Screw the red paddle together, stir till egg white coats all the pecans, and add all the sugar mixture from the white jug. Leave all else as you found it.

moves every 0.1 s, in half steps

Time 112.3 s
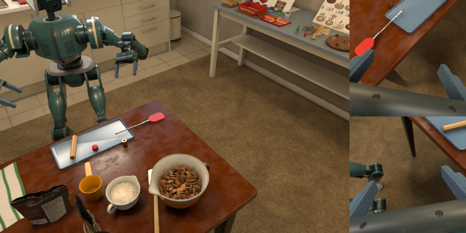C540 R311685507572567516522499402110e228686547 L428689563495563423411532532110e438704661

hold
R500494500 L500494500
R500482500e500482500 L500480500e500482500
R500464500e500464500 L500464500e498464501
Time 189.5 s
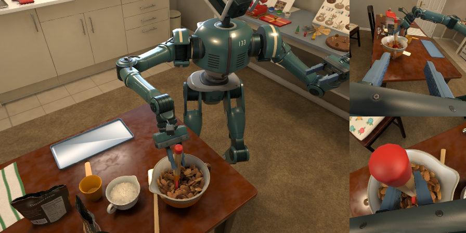C540 R500676399526580445409501458023e447638494 L623631467407518467467500594060e671682529

R457502526505500506500
R482502531506500508500
R507504532507500510500
R531504527507500510500
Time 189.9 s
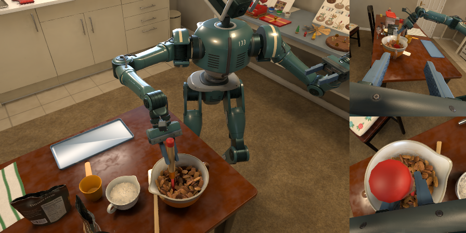C540 R496676405525582448409501458023e443638497 L622631467407518467467500594060e671682529

R549502518506498508500
R560502509
R561500497501500497500e528492475
R549500487e527490478
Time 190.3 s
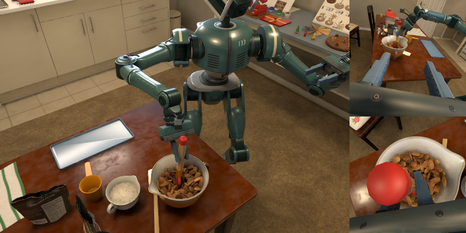C540 R506676406519584449410495458024e448635493 L622631466407518467467500594060e671682529

R535500481498500492500e521498483
R514500478496498493500
R496500478496498493500
R479498484496500493500
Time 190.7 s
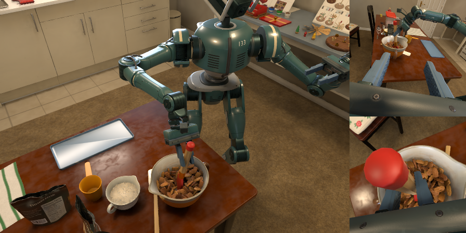C540 R508676402520582447410495457024e451635490 L622631467407518467467500594060e671682529

R466498490496500493500
R461498497499500494500
R462500503
R471500510503500501500
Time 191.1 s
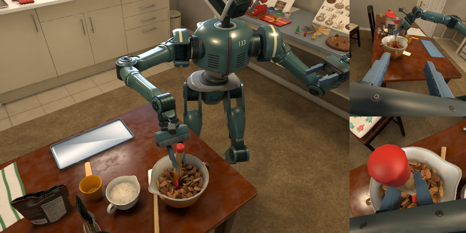C540 R501676401525581446410499457023e447637494 L623631467407518467467500594060e671682529

R478502515
R487502511503500505500
hold
hold
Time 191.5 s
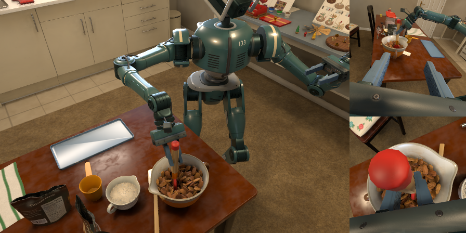C540 R499676402526581447410501457023e445637495 L623631467407518467467500594060e671682529

R496502502
hold
hold
hold
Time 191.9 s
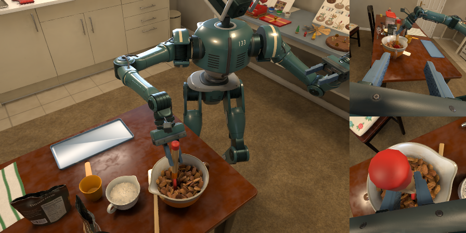C540 R499676403525581447410500457023e445637495 L623631467407518467467500594060e671682529

hold
R500498500499500503500
R519476502486500498500
R536448505474500493500
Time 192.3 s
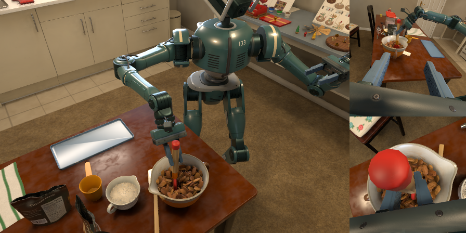C540 R500675403525579444410499457023e445637496 L622631466407518467467500594060e671682529

R531418505479500493500
R510404502
R490402498
R470414497500500496500
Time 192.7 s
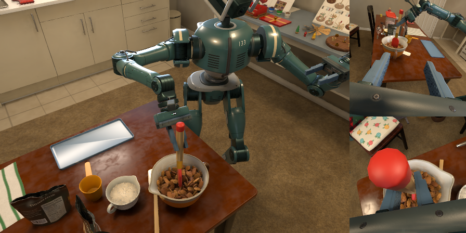C540 R503656403528573437409498458023e444633497 L623631467407518467467500594060e671682529

R444434494498500496500e488480517
R425460492498500496500
R423492493498500496500
R437520495498500496500
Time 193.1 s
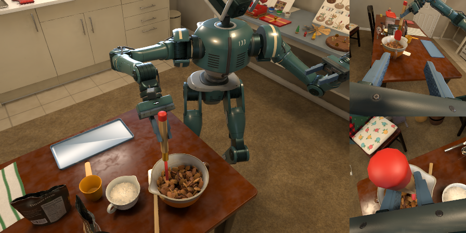C540 R488647402530572437410500457023e441631501 L622631467407518467467500594060e671682529

R468548498
R494568501
R512576501501500502500
R520576504
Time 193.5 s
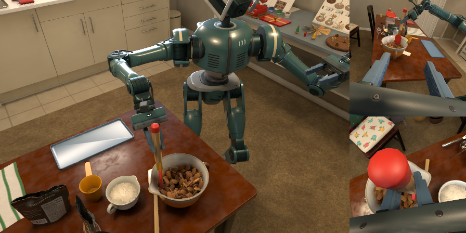C540 R485660401530571437410500457023e438636504 L622631467407518467467500594060e671682529

R527570505
R531566505501500502500
R540556505504500503500
R547544506e513502485
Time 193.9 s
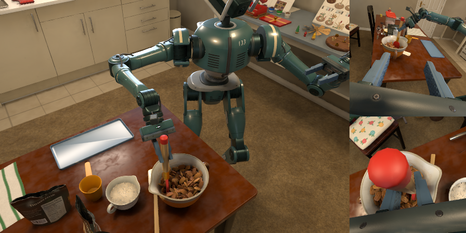C540 R492673402529571436409499458023e439640502 L622631467407518467467500594060e671682529

R556528506503500501500e517496480
R561512506
R551482504503498496500
R533450504505498496500
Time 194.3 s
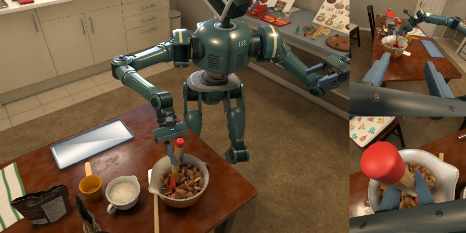C540 R501675403526573436409495458024e442638498 L622631466407518467467500594060e671682528

R518418500
R509402500
R516400501
R528406502
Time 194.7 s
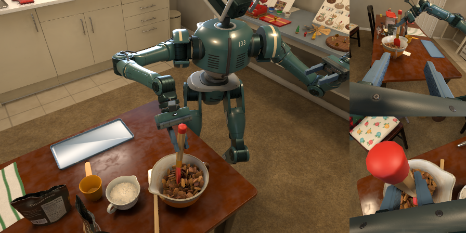C540 R504657403528573438410498457023e445632497 L622631467407518467467500594060e671682528

R553430503501500502500e532458480
R572458507
R577490507500500504500
R563518505
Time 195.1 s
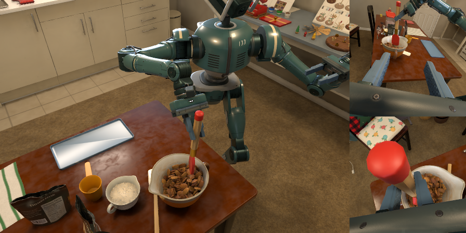C540 R518647405526574438410496457023e453626491 L623631467407518467467500594060e671682529

R532546502
R505568502
R487578502
R479578499
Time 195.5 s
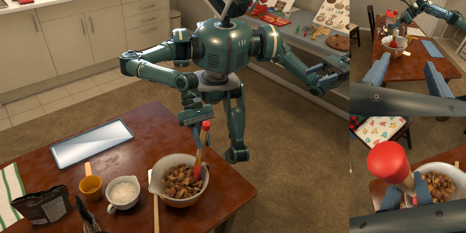C540 R521660405526574438410496457023e453630490 L622631467407518467467500594060e671682529

R472574498
R468568498501500497500
R459558498
R449544496499500498500
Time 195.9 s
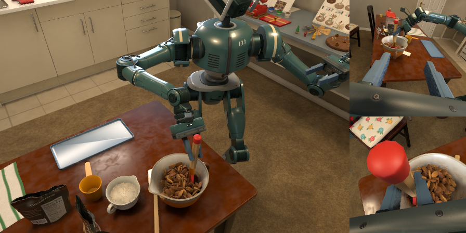C540 R515673404528573437410498457023e448637493 L623631467407518467467500594060e671682529

R442528495e474508524
R439512494501500502500
R449484496501490506500
R465454497500478509500
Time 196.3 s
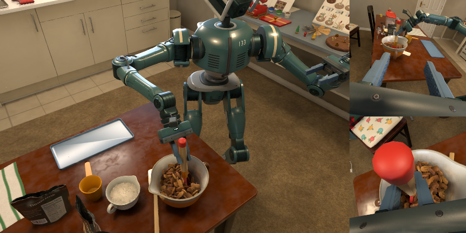C540 R505674404533572439411502454024e443639498 L623631467407518467467500594060e671682529

R483422497498470510500
R494404496497464508500
R496398493495462504500
R489406487494464501500
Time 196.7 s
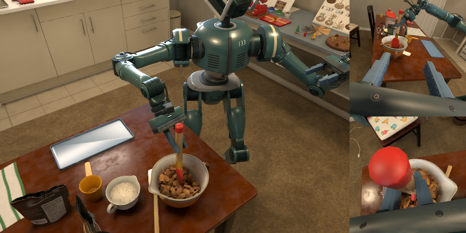C540 R503656403544573448425497433023e445634496 L622631467407518467467500594060e671682529

R471432476489464501500
R457460466487464500500
R454494469485468501500
R463522478485474501500
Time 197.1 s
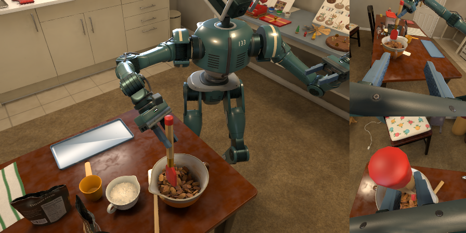C540 R495647397556569455445491417023e450634492 L622631466407518467467500594060e671682529

R479548488492486502500
R496566495
R508574503504500500500
R512576507507500501500
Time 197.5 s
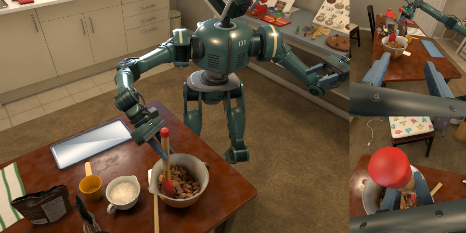C540 R494660396559568457450489414023e449640492 L623631467407518467467500594060e671682529

R514574511508500503500
R519568515508500503500
R524556522510500502500e493508504
R530546525512500501500
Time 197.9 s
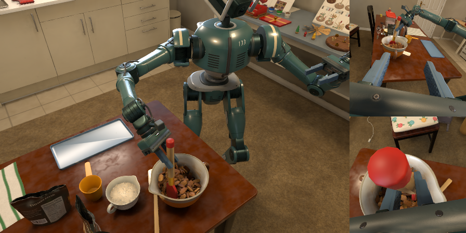C540 R498672398558570459450491414023e447644493 L623631467407518467467500594060e671682529

R535532530512500503500
R539516534514500502500
R530484530
R519452522513498498500
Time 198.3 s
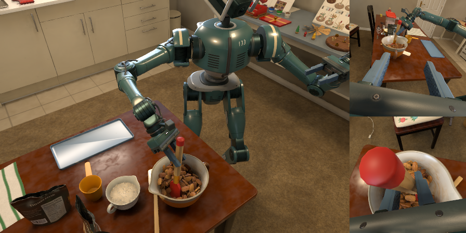C540 R504674403556573460450492414025e445643495 L622631466407518467467500594060e671682529

R510422511
R507404505
R511400508
R519406515505500497500
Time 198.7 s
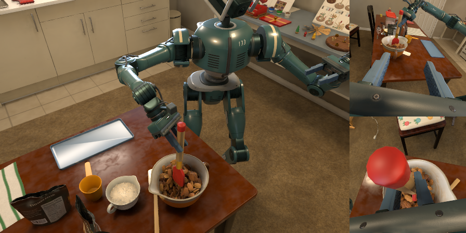C540 R505657405556574464451495413023e448636493 L622631467407518467467500594060e671682529

R534432528508500498500
R546458540509500500500
R547490542508500503500
R539518534508500503500
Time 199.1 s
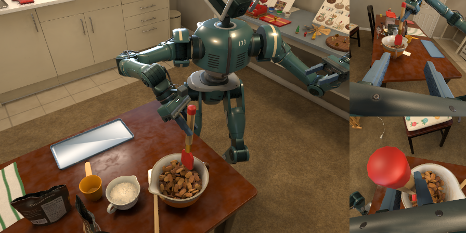C540 R514647413556577468450500413023e450631493 L623631467407518467467500594060e671682529

R520548519
R503570505500500500500
R491578495e485528510
R488574488497500499500e488524508
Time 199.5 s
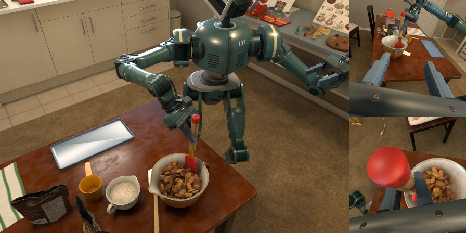C540 R516660415556577469450501413023e447636494 L622631467407518467467500594060e671682529

R484570486
R478568482496500502500
R472558478496500500500
R467546474496500500500
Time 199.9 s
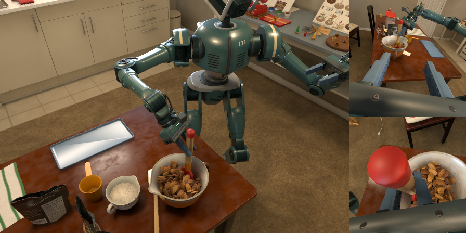C540 R512672411557575467451499413023e446641495 L623631467407518467467500594060e671682529

R463530469494500501500
R461520470495500503500
R471510476
hold
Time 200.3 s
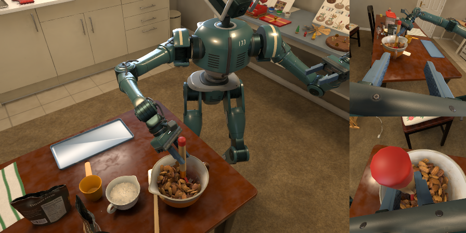C540 R506676406560573467451501413023e446644494 L623631467407518467467500594060e671682529

R491506491493502508500
R493504495
hold
hold
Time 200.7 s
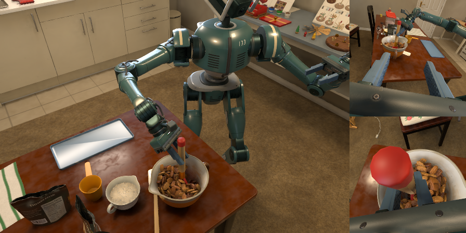C540 R506676406559573465451499413023e446644494 L623631467407518467467500594060e671682529

hold
hold
R488476488495526503500
R483450484496550500500
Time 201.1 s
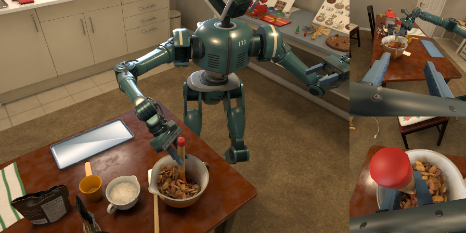C540 R505675405556573461445499417023e445643495 L623631467407518467467500594060e671682529

R486418485493564499500
R489400492496570500500
R485398501499572498500
R474410510503572496500
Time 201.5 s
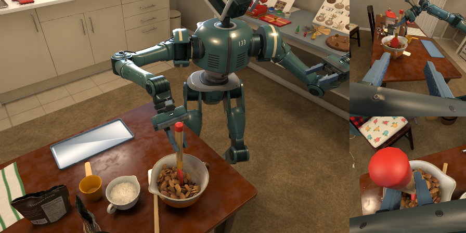C540 R502656404531572438411498454023e443633498 L623631467407518467467500594060e671682529

R452434521505572497500
R434460530507572496500e496464515
R433492531507564496500
R444520527505552497500
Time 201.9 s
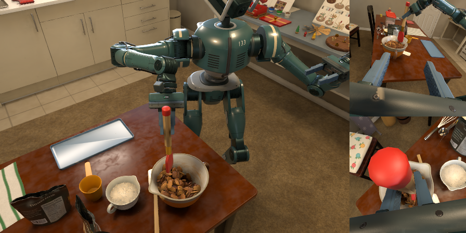C540 R490647409499574433400502503023e443625501 L622631467407518467467500594060e671682529

R470552517504532498500
R494570505
R509578496
R516576492500500500500
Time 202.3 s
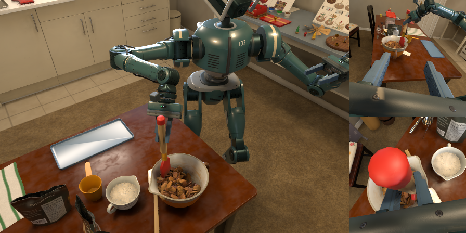C540 R487660410490575434402503517023e441630501 L622631467407518467467500594060e671682529

R522572491499500503500
R525566488e514514482
R530556483496500502500e520510477
R536542478
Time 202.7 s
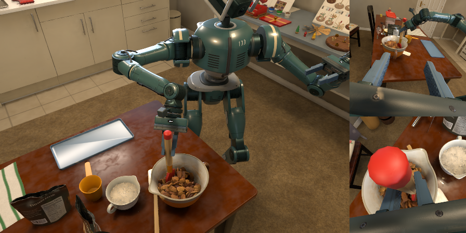C540 R492673408489573433402501518023e444633497 L622631467407518467467500594060e671682529

R542528477496498502500
R546512475496498500500
R539482479496498497500
R529452486496498495500
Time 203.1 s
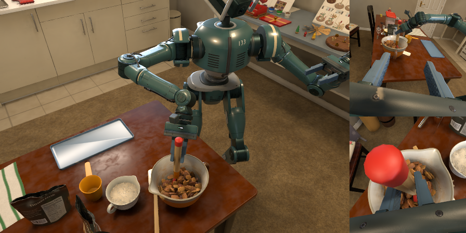C540 R500674404486572432402498518023e451633491 L622631467407518467467500594060e671682529

R514420493
R507400496
R510396493e513460500
R521408488497500499500e526456494
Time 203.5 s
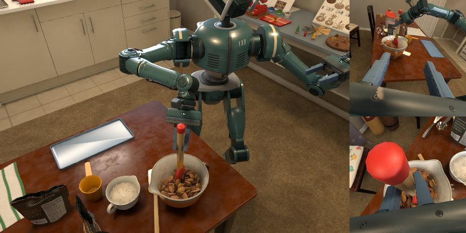C540 R502656402488571431401501517023e453626491 L622631467407518467467500594060e671682529

R542430477494500501500
R558458469493500504500
R559492467493500504500
R549520472494500501500
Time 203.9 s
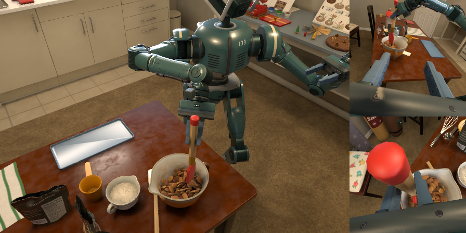C540 R513647397487568428401500517023e464621485 L623631467407518467467500594060e671682529

R526548485496500500500
R506566499498500501500
R490576507
R481576511504500500500
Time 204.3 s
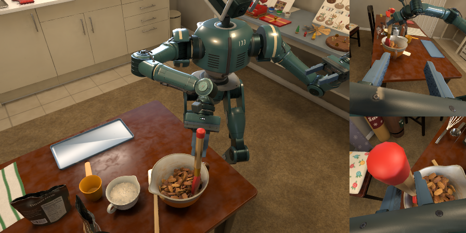C540 R516660395487566426401500517023e465627484 L623631467407518467467500594060e671682529

R478574513
R476568514504500498500
R471560518505500497500e469518515
R462550523507500496500
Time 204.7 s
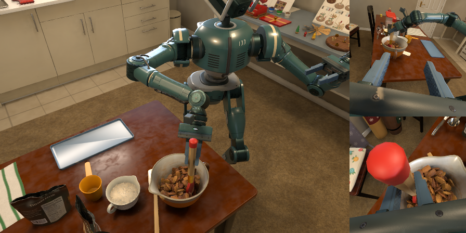C540 R511672398487567427401500517023e459632486 L623631467407518467467500594060e671682529

R456530524508500498500
R451518526509498500500
R461514526511490504500
R471510523510480506500
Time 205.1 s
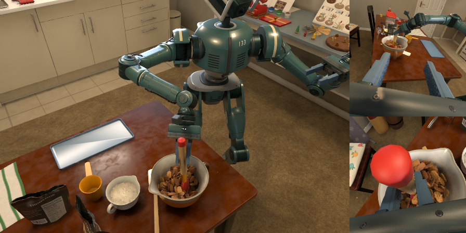C540 R503676403494570429401505513024e450634492 L623631467407517467467500594060e671682529

R473506513508474507500
R470504501504474509500
R470504493502474508500
R475504485500474509500
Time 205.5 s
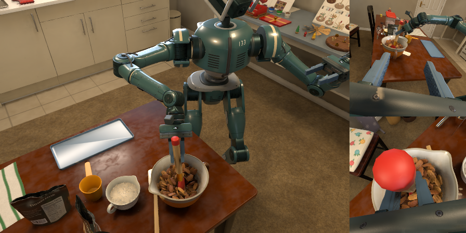C540 R499676404508571430400504493024e443636497 L623631467407517467467500594060e671682529

R487504482498474510500
R502504481496474511500
R519504484496474511500
R532502489496474511500e514496487
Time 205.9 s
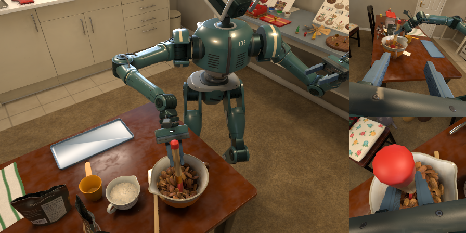C540 R501676401520570431404501474024e443637498 L622631467407518467467500594060e671682529

R543502497497474508500e515490486
R547504506501474506500
R542504517504482503500
R532502524506492499500
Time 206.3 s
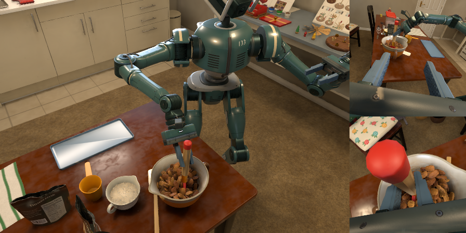C540 R509676402526571434409495458023e446635495 L622631467407518467467500594060e671682529

R510502531507498496500
R488500530509500496500
R465500524510500493500
R452498515
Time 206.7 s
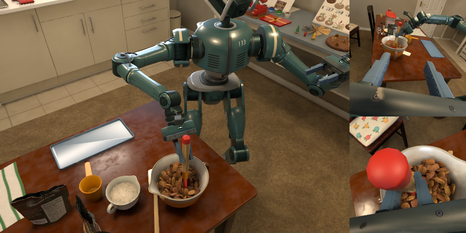C540 R507676407528572437409498458023e442636499 L623631467407518467467500594060e671682529

R442498499503500496500
R440498487500500500500
R450498475497500504500
R463498469493502508500
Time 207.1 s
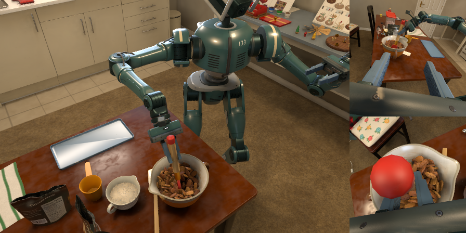C540 R497676405533571438410504457023e438638503 L623631467407517467467500594060e671682529

R488498466491502509500
R512498465489502510500
R535498472
R552498484494502510500
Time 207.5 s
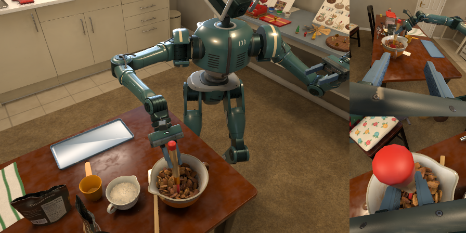C540 R500676400531570435410501457024e442638499 L622631467407518467467500594060e671682529

R557498499e529482473
R558498514500500504500
R544498525504498500500
R526500530507498496500
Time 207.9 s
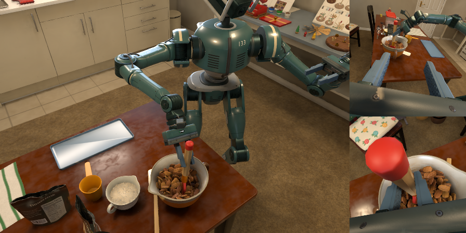C540 R510676401526571434410494458023e446635495 L622631466407518467467500594060e671682529

R501500530508500494500
R483502528508500494500
R466502521508500494500
R454504511506500495500
